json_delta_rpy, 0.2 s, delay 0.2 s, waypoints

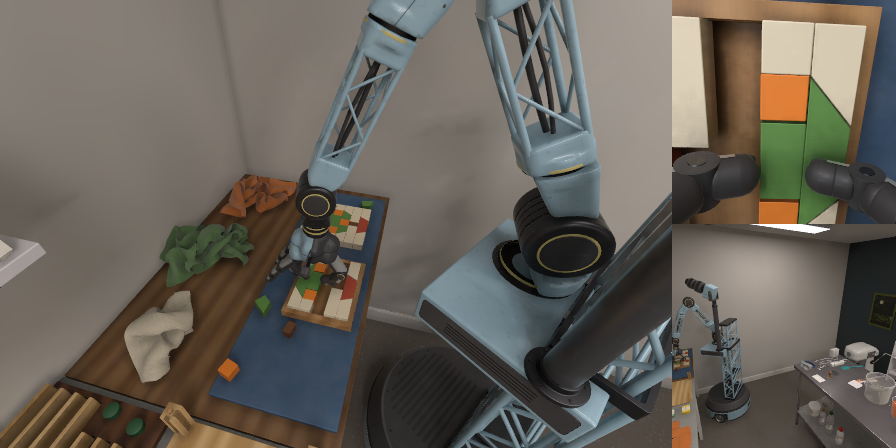R 430 294 48, 3 1 -100, 82 57 3, 28, tips 0 -28 158, 30 111 167, 0 24 161, -30 111 167. Camera 16 606 687, 56 -51 -65, -66 -75 3

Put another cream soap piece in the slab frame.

{"arm": {"position": {"x": 11.3, "y": -9.4, "z": 22.4}, "rotation": {"roll": 0.0, "pitch": 0.0, "yaw": -6.0}, "grip": 0.21, "thumb": {"thumb_x": 0.0, "thumb_y": -1.4, "thumb_z": 0.0}, "index": {"index_x": 0.0, "index_y": 11.6, "index_z": -8.2}, "middle": {"middle_x": 0.0, "middle_y": 3.0, "middle_z": 0.0}, "ring": {"ring_x": 0.0, "ring_y": 11.5, "ring_z": -8.1}}}
